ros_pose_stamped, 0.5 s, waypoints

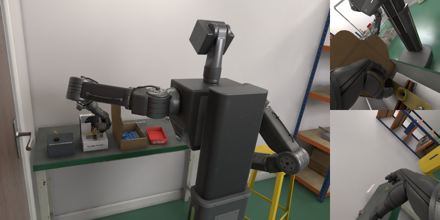R 289 -261 90, 96 28 5, 28 -96 4, 81, tips 13 -10 103, 18 89 104, 3 90 105, -11 90 102, -24 88 86. L 480 334 105, 0 -1 -100, 44 90 -1, 27, tips 13 -19 105, 20 -59 105, 5 -59 105, -8 -34 54, -18 -33 49. Base. Camera -693 540 653, 85 -41 -34, -40 -91 8
right_pose: {position: {x: 0.2889, y: -0.2613, z: 0.0895}, orientation: {x: -0.679, y: -0.111, z: -0.721, w: 0.087}}
right_gripper: {position: 0.0806}
right_thumb: {thumb_x: 0.0126, thumb_y: -0.0104, thumb_z: 0.1033}
right_index: {index_x: 0.0177, index_y: 0.0890, index_z: 0.1043}
right_middle: {middle_x: 0.0033, middle_y: 0.0897, middle_z: 0.1053}
right_ring: {ring_x: -0.0105, ring_y: 0.0899, ring_z: 0.1022}
right_little: {little_x: -0.0236, little_y: 0.0879, little_z: 0.0857}
left_pose: {position: {x: 0.4797, y: 0.3335, z: 0.1052}, orientation: {x: -0.228, y: -0.974, z: 0.004, w: 0.000}}
left_gripper: {position: 0.0272}
left_thumb: {thumb_x: 0.0126, thumb_y: -0.0191, thumb_z: 0.1047}
left_index: {index_x: 0.0198, index_y: -0.0590, index_z: 0.1054}
left_middle: {middle_x: 0.0052, middle_y: -0.0589, middle_z: 0.1051}
left_ring: {ring_x: -0.0083, ring_y: -0.0342, ring_z: 0.0536}
left_little: {little_x: -0.0182, little_y: -0.0326, little_z: 0.0486}
base: {forward: 0.0000, left: 0.0000, turn_left: 0.000}

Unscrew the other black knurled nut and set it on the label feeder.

right_pose: {position: {x: 0.2888, y: -0.2614, z: 0.0895}, orientation: {x: -0.678, y: -0.111, z: -0.722, w: 0.087}}
right_index: {index_x: 0.0178, index_y: 0.0890, index_z: 0.1043}
right_ring: {ring_x: -0.0106, ring_y: 0.0899, ring_z: 0.1022}
left_pose: {position: {x: 0.4799, y: 0.3347, z: 0.0989}, orientation: {x: -0.273, y: -0.962, z: 0.000, w: -0.002}}
left_gripper: {position: 0.0279}
left_thumb: {thumb_x: 0.0127, thumb_y: -0.0189, thumb_z: 0.1047}
left_index: {index_x: 0.0198, index_y: -0.0589, index_z: 0.1054}
left_middle: {middle_x: 0.0052, middle_y: -0.0599, middle_z: 0.1051}
left_ring: {ring_x: -0.0083, ring_y: -0.0342, ring_z: 0.0548}
left_little: {little_x: -0.0182, little_y: -0.0326, little_z: 0.0491}
base: {forward: 0.0001, left: 0.0000, turn_left: 0.000}
